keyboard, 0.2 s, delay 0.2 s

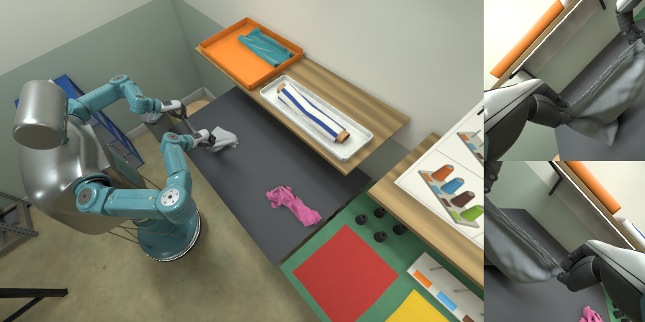R -266 843 586, 15 98 12, 75 -19 64, 0, tips 15 47 121, 22 53 124, 4 53 123. L -405 831 757, 17 98 10, -83 20 -52, 0, tips 14 -43 124, 22 -54 126, 4 -48 126. Base. Camera 1073, -11 86 50, 99 13 0

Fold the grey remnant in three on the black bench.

R> a1 r24 w11 i1 l1 L> a1 r23 w13 i1 l1
